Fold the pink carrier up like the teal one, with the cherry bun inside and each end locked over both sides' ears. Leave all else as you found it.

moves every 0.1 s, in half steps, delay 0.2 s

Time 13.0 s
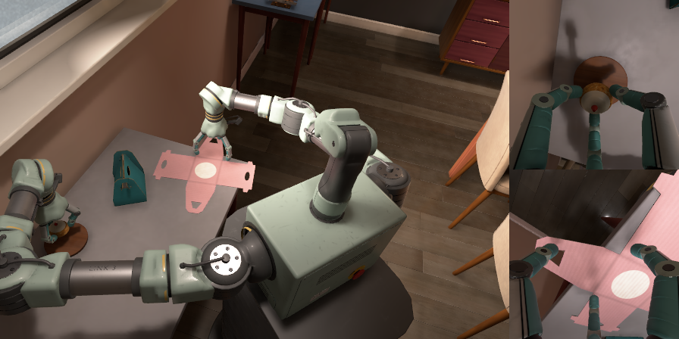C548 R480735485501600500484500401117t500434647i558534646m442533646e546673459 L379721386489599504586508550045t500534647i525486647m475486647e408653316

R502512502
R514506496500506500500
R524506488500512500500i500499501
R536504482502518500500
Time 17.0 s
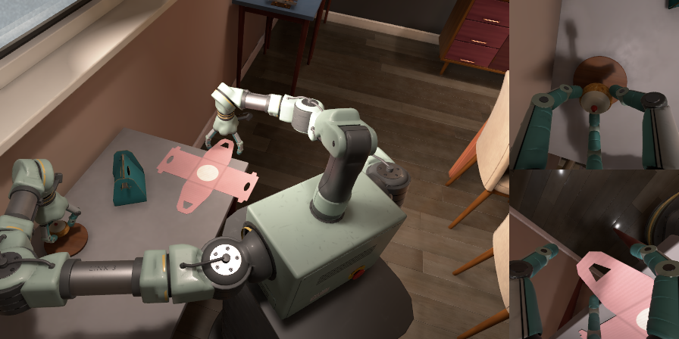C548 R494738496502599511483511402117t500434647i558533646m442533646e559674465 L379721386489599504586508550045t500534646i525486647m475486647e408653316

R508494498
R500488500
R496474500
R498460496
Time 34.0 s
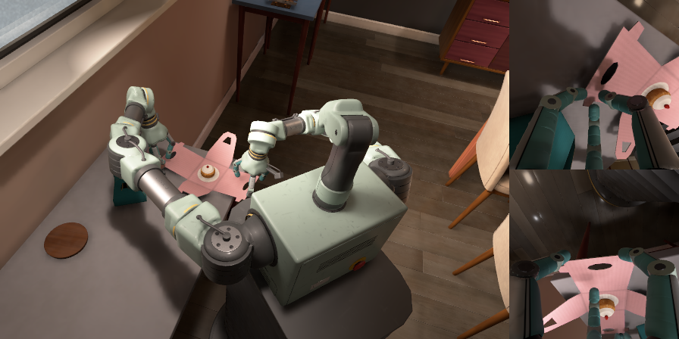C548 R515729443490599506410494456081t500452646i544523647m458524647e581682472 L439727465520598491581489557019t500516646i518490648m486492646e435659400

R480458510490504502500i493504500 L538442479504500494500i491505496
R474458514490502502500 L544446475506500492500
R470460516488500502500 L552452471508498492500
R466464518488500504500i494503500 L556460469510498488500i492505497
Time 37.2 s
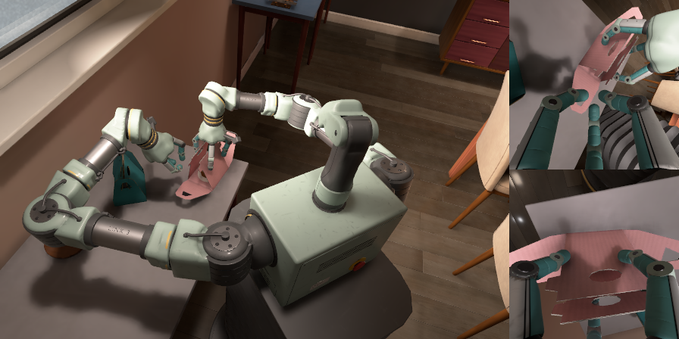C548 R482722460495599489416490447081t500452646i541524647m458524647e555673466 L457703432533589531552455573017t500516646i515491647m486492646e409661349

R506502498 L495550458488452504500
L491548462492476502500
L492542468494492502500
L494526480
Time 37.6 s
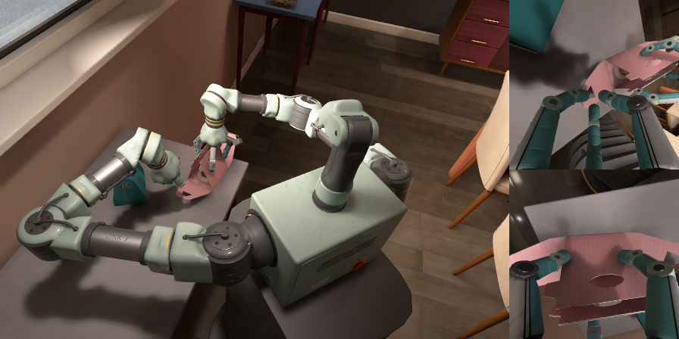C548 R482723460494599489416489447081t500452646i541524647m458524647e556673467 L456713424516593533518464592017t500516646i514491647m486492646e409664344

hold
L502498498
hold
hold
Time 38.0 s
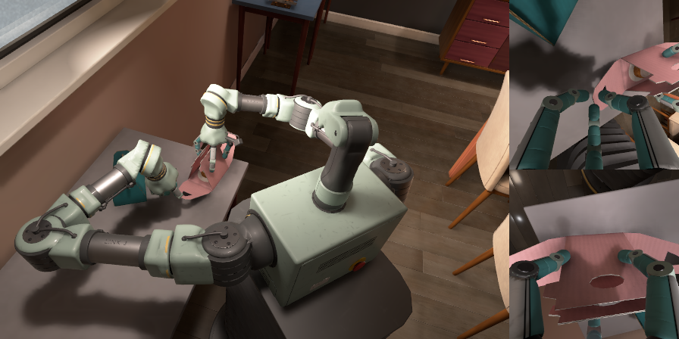C548 R482723460494599489416490447080t500452646i541524647m458524647e556673467 L454718420515594532516466593017t500516646i514491647m486492646e409665342

hold
Rt500501500m502499499
L502498502
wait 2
R502498498
hold
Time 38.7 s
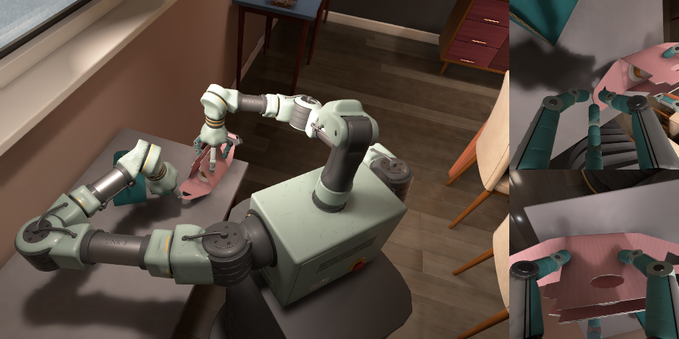C548 R482723460495599489416490447080t500452646i541524647m459524646e556673467 L454718421515594532516466593017t500516646i514491647m486492646e409665342

Rm501499501
R504500498 L502500494t500508500i507497500m493496500
R504502498 L500504488
R506504498 L498512484
R506504498t500500501 L498520488m497498500
R506506498 L500526494
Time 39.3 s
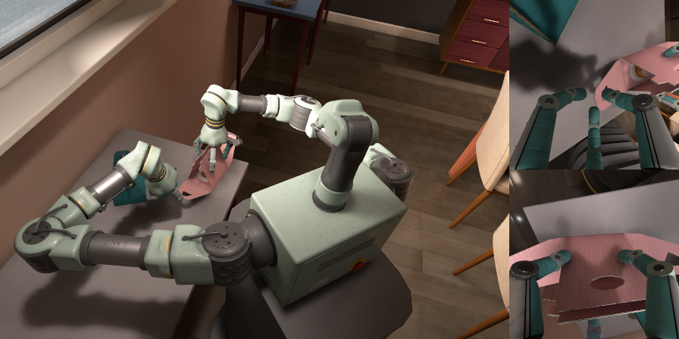C548 R483724460494599489416489447080t500452646i541524647m459524647e556674467 L454719419515594532516466593031t500523646i520489647m480489646e409666340

R504508498 L504528500
R504508498 L508522508
R504506498 L512510520
R504504498t500500499 L516484534502500500500
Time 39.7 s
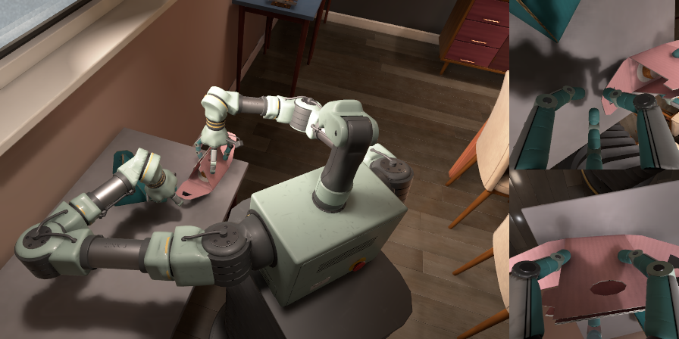C548 R483725459494599489416490447080t500452647i541524647m459524647e556675466 L454725419515594532516466593033t500524646i521488647m479488646e409668340

R504504498 L523454544506500498500
L527438550508500496500
L529438554508500496500
L529448558510500496500
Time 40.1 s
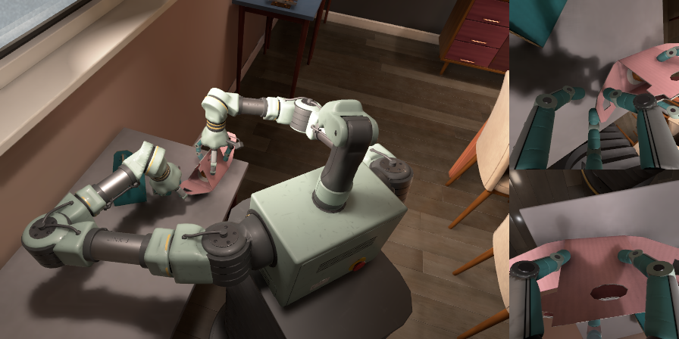C548 R483726459494599489416490447080t500452646i541524647m458524647e557675466 L458719427517592534516463592033t500524646i521488647m479488646e410667347

R502500500 L531458562510500496500
Rm501499499 L529468556508500498500
L525478546506500498500
L518488534
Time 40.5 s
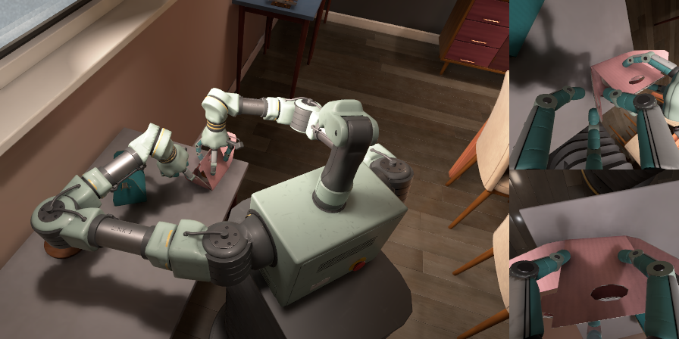C548 R483726459494599489416489447080t500452646i542524647m458524647e557676466 L463711438519590539515458589033t500524646i521488647m479487646e411666358

Rm501499500 L514492526504500498500
L512494522
L512496520m499501500
Rt500501500 L510498518
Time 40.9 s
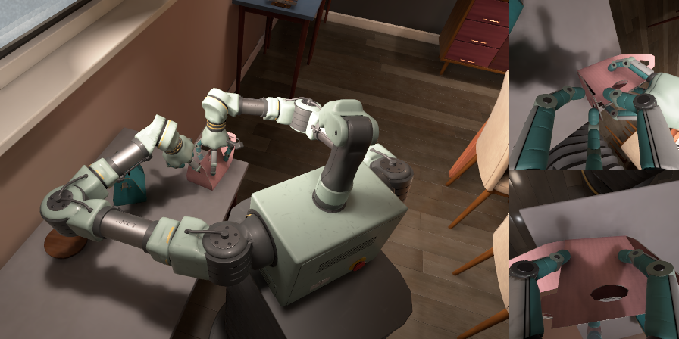C548 R483726459495599489416490447081t500452646i542524647m458524646e557676466 L466709444520589541515456588033t500524646i521488647m479487646e413666363

L508498514
L508496508
Rm501499501
L504498502m499503501
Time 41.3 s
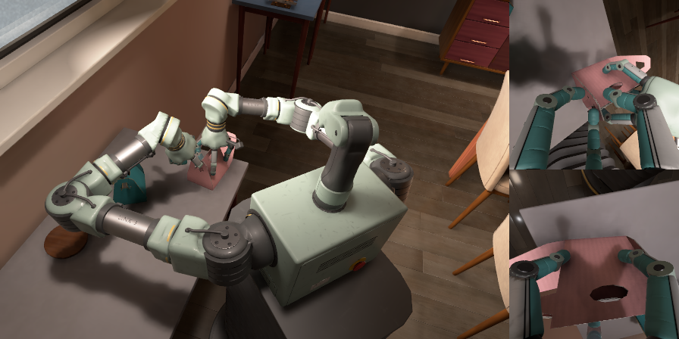C548 R483726459495599489416490447081t500452646i542524647m458524646e557675466 L467709446520589541515456588033t500524646i521488647m479486646e414666366

Rm502499501
Lm498503501
Rt500498501i502502500m499500500
R502496498t500497501i503502500 L502500498m498504501
R502492498m499501500 L500500494
R504476502i502502500m499501500 Lm498502500
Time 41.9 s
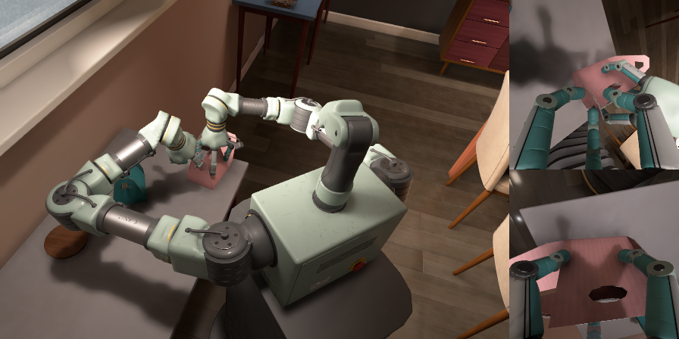C548 R483726459494599489416490447083t500450647i543524647m457524647e557675466 L467709447520589541515455588033t500524646i521488647m479487647e414666366

R506458512500498500500i500501500
R517446538500490502500t500500499 Lm501499499
R527444564500480502500 Lm501498499
R535456584500464506500i500499500
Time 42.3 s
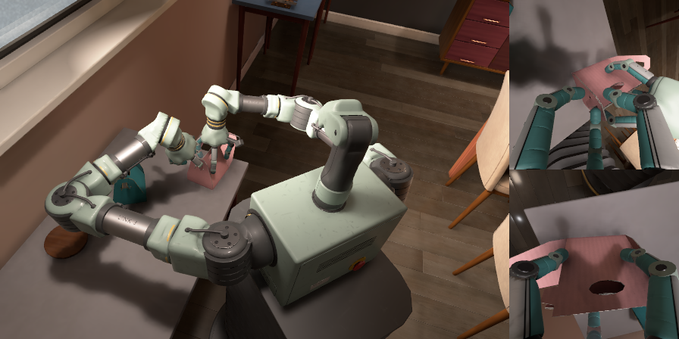C548 R484721461495599489416490446086t500449647i545526647m456525647e557671468 L467709446520589542515455588033t500524646i521488647m477490647e414666365

R535472592500450508500
R531492588500438508500
R525504576502436508500
R521516560502452508500
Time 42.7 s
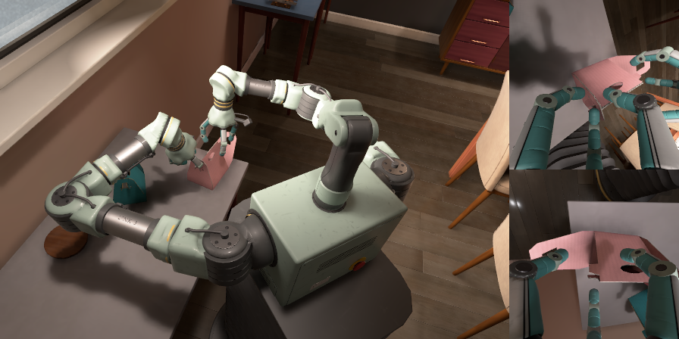C548 R489715477494599487433487427086t500449646i545526647m456525647e562663471 L467709446520589541515455588033t500524646i521488647m479488646e414666365

R519522548502472506500
R516532532500488502500
R514536522
R508536508
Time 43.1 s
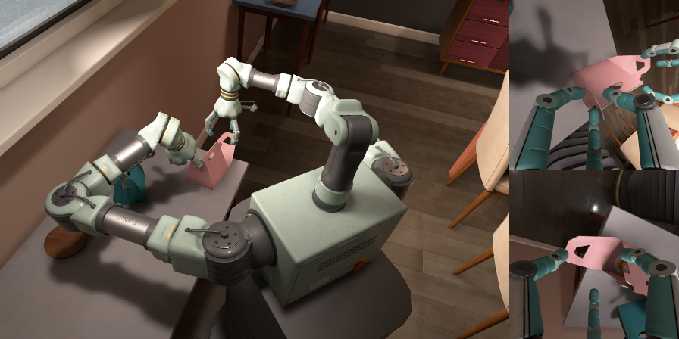C548 R493718488493599486457485411086t500449646i545525647m456525647e563663471 L467709446520589541515455588033t500524646i521488647m479488646e414666365

R502530498
R496516482
R490496470
R485462458496500502500
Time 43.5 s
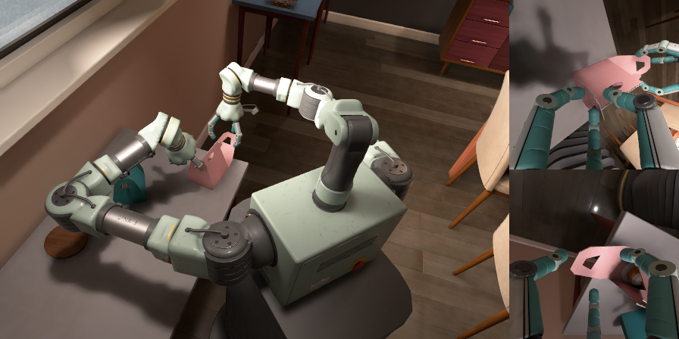C548 R494725490494599486458485411086t500449646i545525647m456525647e563667471 L467709446520589541515455588033t500524646i521488647m479488646e414666365

R481434452492500504500e488484496
R479424446488500506500e488480496
R477432442486500506500e486482494
R475444438486500506500e480482494
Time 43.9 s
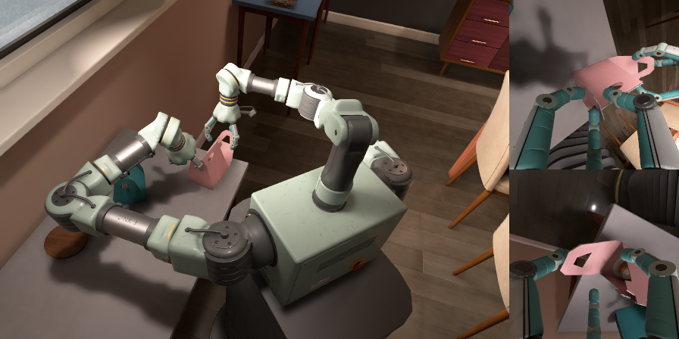C548 R490717482492598483458481411086t500449646i545525647m456525647e562664471 L467709446520589541515455588033t500524646i521488647m479488646e414666365

R473456436486500506500
R477468444488500506500
R485480458490500504500
R490488470494500504500
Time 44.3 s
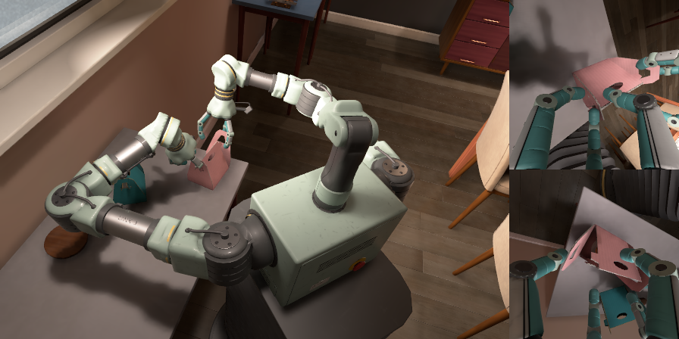C548 R485708471488596475459472413086t500449646i545525647m456525647e560662470 L467709446520589541515455588033t500524646i521488647m479488646e414666365

R492492474496500502500
R494494476
R496496478
R496498484t500501501
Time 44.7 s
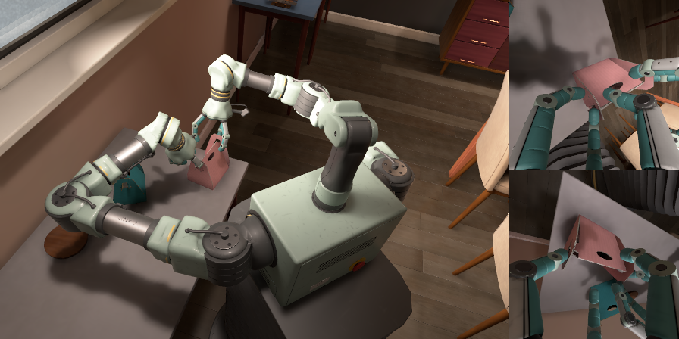C548 R482706465486595471459468414086t500449646i545525647m456525647e558663469 L467709446520589541515455588033t500524646i521488647m479488646e414666365

R498498488
R500498492
hold
R502498496t500503500
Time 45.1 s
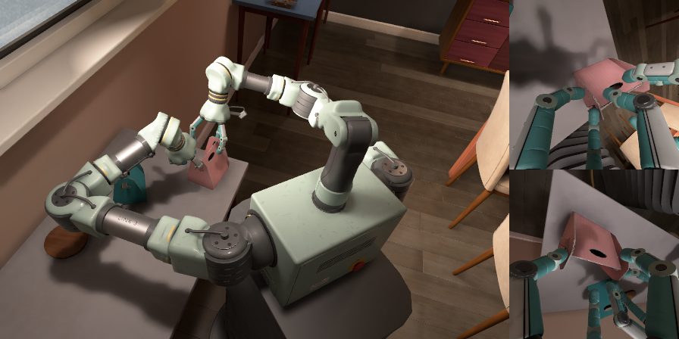C548 R481706462486595471459468414087t500447647i545525647m456525647e557663469 L467709446520589541515455588033t500524646i521488647m479487646e414666365

Rt500504500 Lm500501501
Rt500504499
R504498500t500494500i508505500m491505500 L502496496t500509501i508495500m491497501
R506496504t500489500i510506500m489506500 L500494492t500518500i515491500m481491500
R508486510t500488500 L498486488t500517500i515491500m478490499
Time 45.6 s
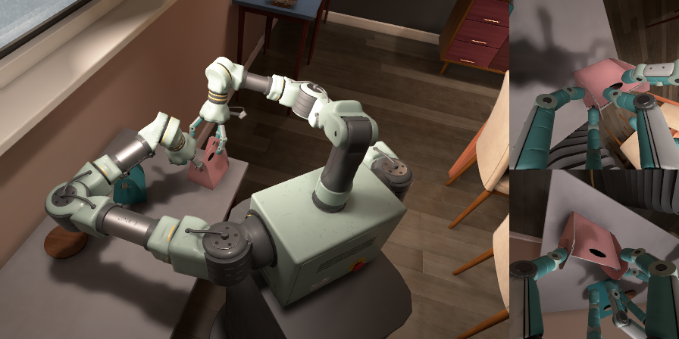C548 R481705462487595471459468414090t500446647i546526647m454526647e557663469 L467709446520589541515455588036t500526647i523487647m478486647e414666365

R510472518t500494499 L494472482m489494499
R514456522502500500500t500499500 L492456476494500504500m498498500
R516442528508500498500t500501500 L490440470488500506500m503500500
R518434534514500496500 L490434466478500510500
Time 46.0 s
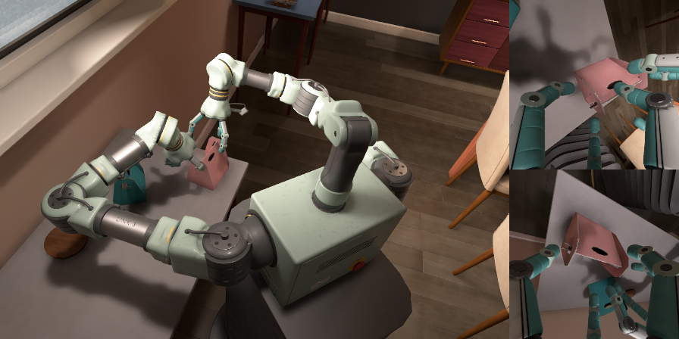C548 R482701465487595471459468414110t500436647i554531647m446531647e558659469 L465705443519589541515456589071t500543647i537479647m460478647e413663363

R521432538518500492500 L485434462468500514500
R520440536518500490500 L485440462464500516500
R518450532518498492500 L490448468466498516500
R514466522512498494500 L494464476476498512500
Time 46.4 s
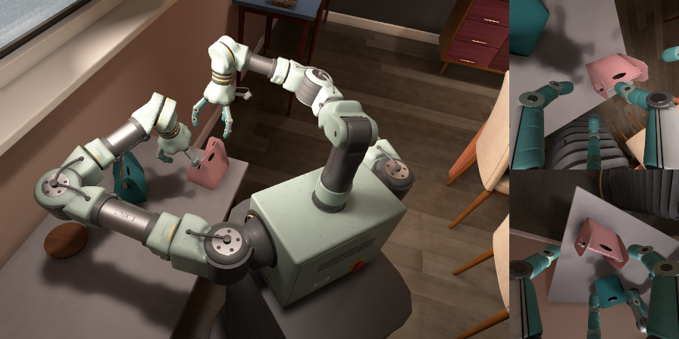C548 R485690472491598481458479412110t500437647i554531647m445531647e558647468 L462693436512596524518474595071t500543647i538478647m463478647e414650366

R510482510508500498500 L498480488486500506500
hold
L502498498
hold
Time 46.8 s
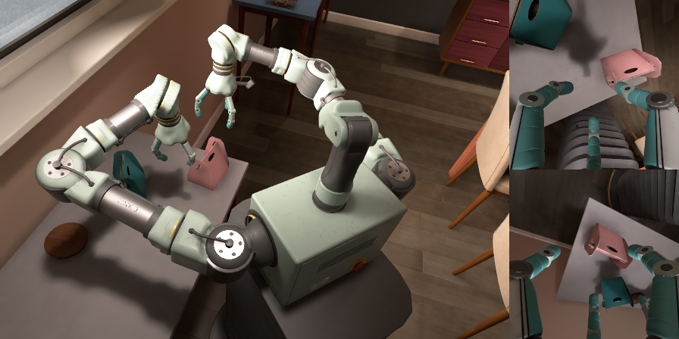C548 R487685475494599487458485410110t500437647i554531647m445531647e558642468 L460689432507599513518486597071t500543647i538478647m463478647e416643369

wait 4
R502498500
hold
hold
hold
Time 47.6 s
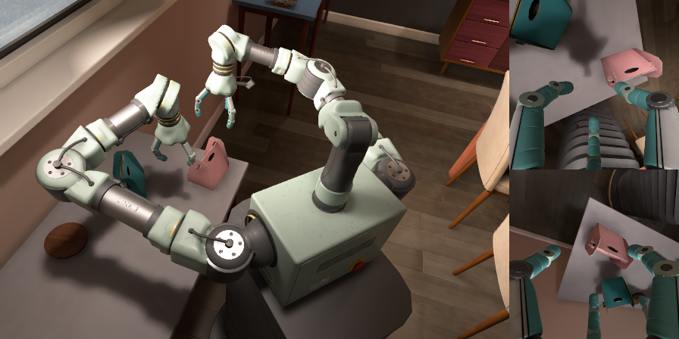C548 R487686475494599487458485410110t500437647i554531647m445531647e558642468 L460689432506599513518486597071t500543647i538478647m463478647e416643369

hold
hold
hold
hold
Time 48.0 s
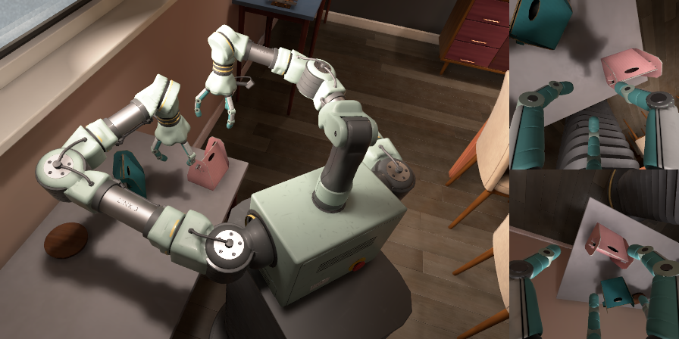C548 R487686475494599487458485410110t500437647i554531647m445531647e558642468 L460689432507599513518486597071t500543647i538478647m463478647e416643369

hold
hold
hold
hold
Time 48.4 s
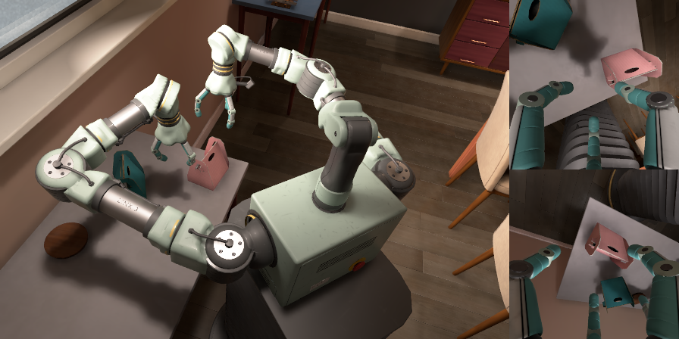C548 R487686475494599487458485410110t500437647i554531647m445531647e558642468 L460689432506599513518486597071t500543647i538478647m463478647e416643369

done
